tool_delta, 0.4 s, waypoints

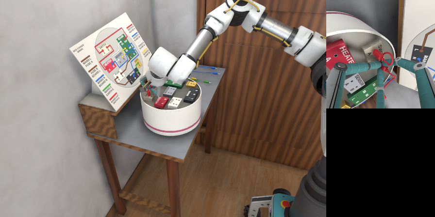R -90 622 947, -21 76 62, -27 -65 71, 5, tips 0 -5 197, 9 5 198, -10 5 198. Base. Camera 1553, -4 61 79, 100 7 0

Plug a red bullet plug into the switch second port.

R500497504500500500504t500502500i476496491m524495491 B500500500
